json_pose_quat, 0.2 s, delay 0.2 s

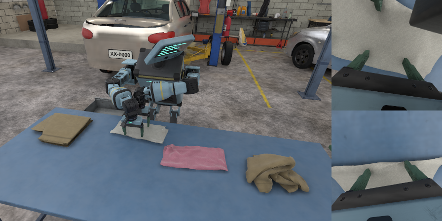R 628 -34 846, -9 0 -100, 6 -100 0, 95. L 519 -27 846, 8 0 -100, 6 -100 0, 94. Base. Camera 1537 342 1588, -84 -17 -51, -21 98 2
{"right": {"position": [0.628, -0.034, 0.846], "rotation": [0.000, -0.999, -0.028, 0.043], "gripper": 0.095}, "left": {"position": [0.519, -0.027, 0.846], "rotation": [0.000, -0.999, -0.029, -0.040], "gripper": 0.094}, "base": [0.000, 0.000, 0.000]}

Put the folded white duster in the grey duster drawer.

{"right": {"position": [0.627, -0.034, 0.833], "gripper": 0.092}, "left": {"position": [0.518, -0.027, 0.834]}}
